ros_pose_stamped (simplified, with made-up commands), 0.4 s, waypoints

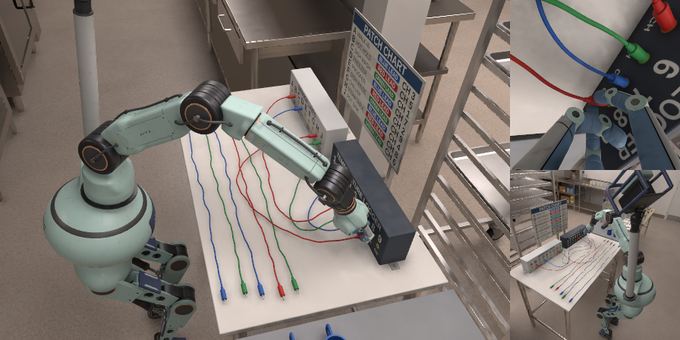R 604 -356 57, 43 0 -90, 90 0 44, 17, tips 0 28 101, 11 0 143, -10 1 143. Base. Camera 132 -1050 1037, 18 71 -68, 97 -24 0
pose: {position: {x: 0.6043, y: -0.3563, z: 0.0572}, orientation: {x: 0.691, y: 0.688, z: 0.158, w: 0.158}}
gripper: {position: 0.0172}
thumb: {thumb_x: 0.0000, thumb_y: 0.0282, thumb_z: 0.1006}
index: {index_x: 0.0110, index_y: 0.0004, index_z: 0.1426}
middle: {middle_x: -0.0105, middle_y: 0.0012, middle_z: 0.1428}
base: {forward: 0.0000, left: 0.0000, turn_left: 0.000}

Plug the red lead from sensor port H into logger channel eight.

pose: {position: {x: 0.6142, y: -0.3558, z: 0.0579}, orientation: {x: 0.691, y: 0.687, z: 0.158, w: 0.159}}
gripper: {position: 0.0022}
index: {index_x: -0.0063, index_y: -0.0012, index_z: 0.1328}
middle: {middle_x: 0.0073, middle_y: 0.0002, middle_z: 0.1330}
base: {forward: 0.0001, left: 0.0000, turn_left: 0.000}
